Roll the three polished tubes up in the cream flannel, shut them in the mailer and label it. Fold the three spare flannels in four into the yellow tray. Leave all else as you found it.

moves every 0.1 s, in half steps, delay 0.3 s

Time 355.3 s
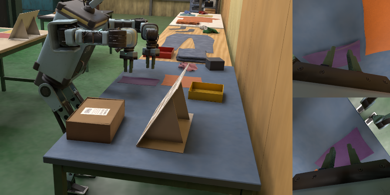C520 R478648768499599490421506561033e464584698 L512649797500599489580494440033e495591877

R526512487506472502500 L472512495506472502500
R528514491506472500500 L470514497506472502500
R530516493506472500500 L468514497508472502500
R530516493506472502500 L468514497508470502500e502498484
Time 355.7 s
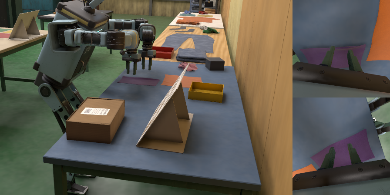C520 R484651766500600495409502542036e462585695 L506651796501600494591497458036e495591875

R530514493506472502500 L470516495506472500500
R518508496504482500500 L482510498502484500500
L494504500
R500500502
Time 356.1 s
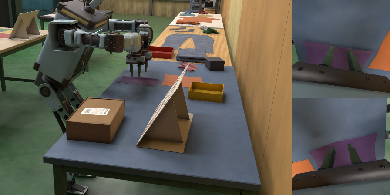C520 R491654764500600499402500521036e461588693 L499655795501600500598499479036e496591872

hold
R500504500500502500500 L500502498
R498520504500504500500 L498520486502504500500
R498538510500506500500 L499538474502506500500
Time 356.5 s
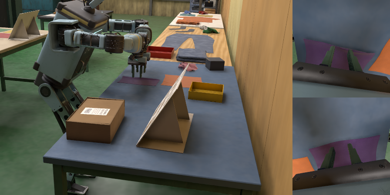C520 R491654764500600500402500518036e461589693 L498655795500600500598500481036e496592872

R500540510500508500500 L499540474500508500500
R500534506500508500500 L500532480498508500500
R500524504e502508504 L498526490
R498520502e500504500 L500520498
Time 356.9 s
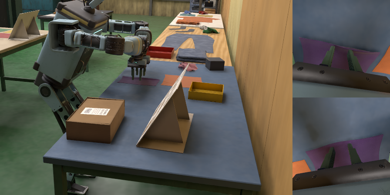C520 R491661765500600500403500523036e462593695 L498661791500600500597500477036e496595867

R500514500 L500514500
R500510500 L500512500
R500506500
hold
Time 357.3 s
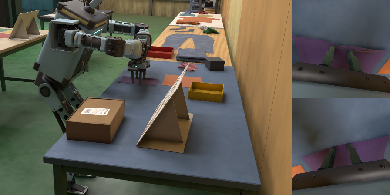C520 R491665766500600500403500525036e462594696 L498666790500600500597500475036e496598865

hold
L500504500
L500506500
hold
hold
R500506500500500500495 L500506500500500500495
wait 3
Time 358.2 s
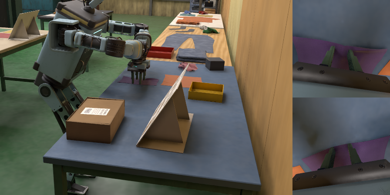C520 R491665766500600500403500524036e462594696 L498666790500600500597500475037e496598865

R500506498500500500494 L500506500500500502493
hold
L500506500500500500500
hold
